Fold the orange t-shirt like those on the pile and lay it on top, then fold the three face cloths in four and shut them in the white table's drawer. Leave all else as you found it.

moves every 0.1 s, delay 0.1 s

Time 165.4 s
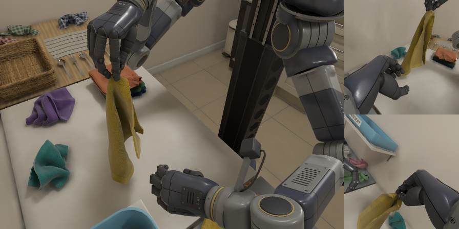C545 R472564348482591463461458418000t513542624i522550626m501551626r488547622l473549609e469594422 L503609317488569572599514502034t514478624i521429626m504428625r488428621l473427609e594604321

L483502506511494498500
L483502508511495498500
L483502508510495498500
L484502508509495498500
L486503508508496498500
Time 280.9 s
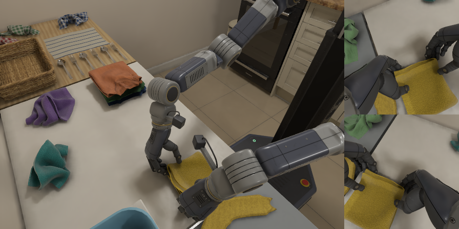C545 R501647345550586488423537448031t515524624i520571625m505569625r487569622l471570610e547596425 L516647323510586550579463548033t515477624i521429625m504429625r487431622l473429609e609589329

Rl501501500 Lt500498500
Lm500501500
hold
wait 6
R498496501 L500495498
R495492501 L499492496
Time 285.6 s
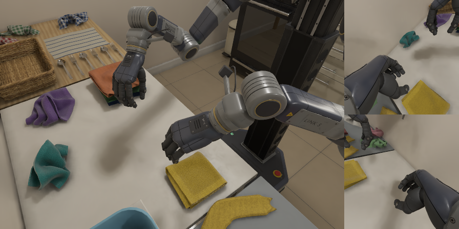C545 R472611382510598484449491414030t515524624i521569626m504569625r487570622l472572609e512611465 L505611338489598516598509516030t515476624i521430625m504430626r487431622l473428609e607596329

B537442500
B537442499
B536442499
B536444500
B534447500
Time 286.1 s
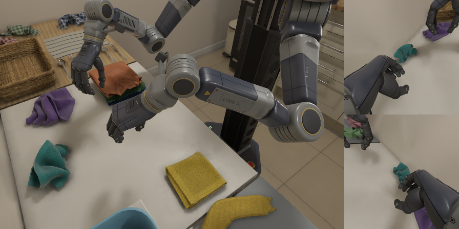C545 R436611398511598484449491415030t515524624i521569626m504569625r487570622l472572609e477611480 L469611353489598516598509516030t515476624i521430625m504430626r487431622l473428609e572596344

B532450500
B529454500
B526459500
B522464500
B519470500
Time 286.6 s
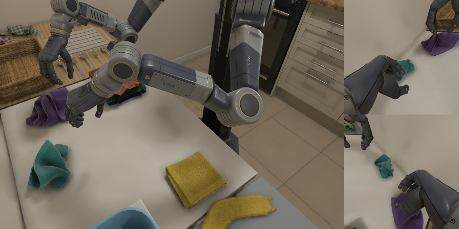C545 R407611411511598484449491415030t515524624i521569626m504569625r487570622l472572609e448611493 L440611366489598516598509516030t515476624i521430625m504430626r487431622l473428609e543596357

B515477500
B510484500
B506491500
hold
hold
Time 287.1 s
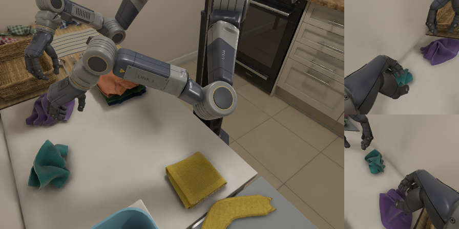C545 R394612416511598484449491415030t515524624i521569626m504569625r487570622l472572609e435611498 L427611372489598516598508516030t515476624i521430625m504430626r487431622l473428609e530596362

hold
hold
hold
L499502501499498501500
L500503500498496501500
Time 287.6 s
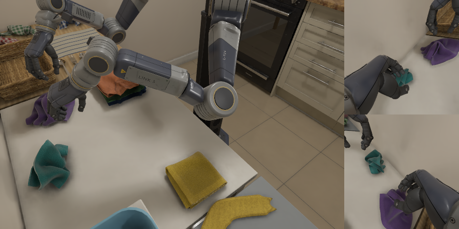C545 R395611416510598484449491415030t515524624i521569626m504569625r487570622l472572609e435611498 L428611371489598516598509516030t515476624i521430625m504430626r487431622l473428609e530596362

L500505500498495502500
L500508500498494502500
L499510500497492503500
L498510500496491503500
L497512499496490503500
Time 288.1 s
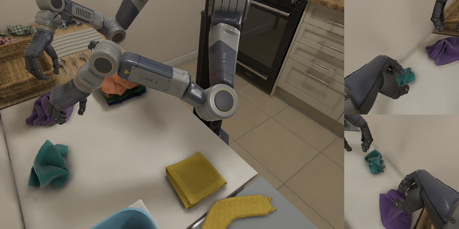C545 R395611416510598484449491415030t515524624i521569626m504569625r487570622l472572609e435611498 L427615371484598510596513526030t515476624i521430625m504430626r487431622l473428609e532600364

L497514499496489503500
L496515499495488504500
L495517499495488504500
L495518499495488504500
L494519499494487505500
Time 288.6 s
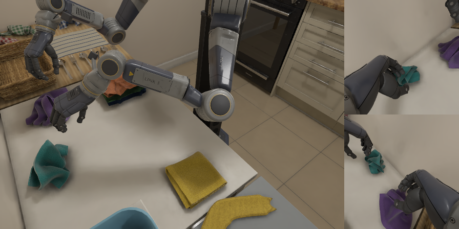C545 R395611416510598484449491415030t515524624i521569626m504569625r487570622l472572609e435611498 L424623369476597498587522544030t515476624i521430625m504430626r487431622l473428609e532608370

L494519498494487505500e495513515
L494519498494487504500e494510513
L493519498494488503500
L493520498495489503500
L493519498495491503500
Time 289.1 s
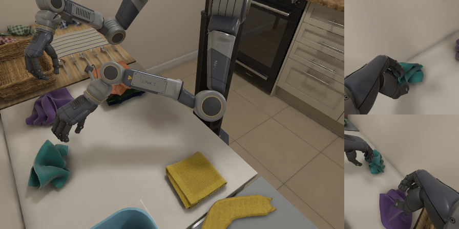C545 R395611416510598484449491415030t515524624i521569626m504569625r487570622l472572609e435611498 L420634368471594482572534560030t515476624i521430625m504430626r487431622l473428609e529615379

L493518498495492502500
L493517497496492502500
L493516497496493502500
L494514498496494501500
L495512499497495501500
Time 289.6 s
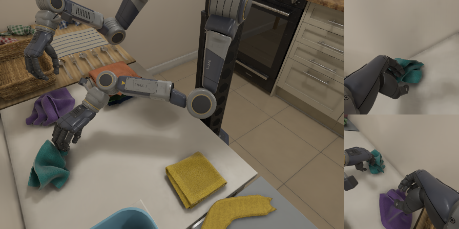C545 R395611416510598484449491415030t515524624i521569626m504569625r487570622l472572609e435611498 L415644365471591470560542568030t515476624i521430625m504431626r487431622l473428609e524617384

L496509499498496501500
L497507499498497501500
L499504499499498501500
hold
hold
